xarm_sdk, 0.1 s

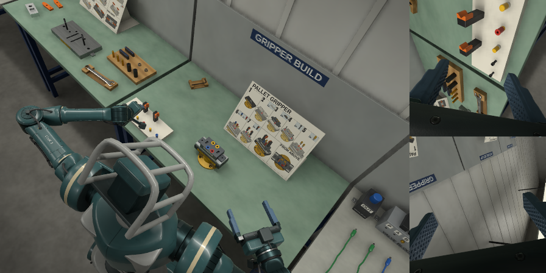R 216 -277 423, 67 74 -7, -74 67 8, 110. L 459 350 186, 63 19 -75, -76 36 -55, 72. Base. Camera -176 -241 1253, 54 20 -82, 50 -86 11
right.set_servo_cartesian([215.5, -277.2, 423.3, 132.0, 84.0, 179.6])
right.set_gripper_position(850)
left.set_servo_cartesian([458.9, 349.9, 185.8, -143.9, 21.8, -100.3])
left.set_gripper_position(556)
base.move(0.0, 0.0, 0.0)

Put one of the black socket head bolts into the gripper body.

right.set_servo_cartesian([216.3, -277.0, 423.2, 132.0, 84.0, 179.6])
left.set_servo_cartesian([459.4, 350.3, 185.4, -144.0, 21.8, -100.3])
base.move(-4.2, -12.2, 2.8)
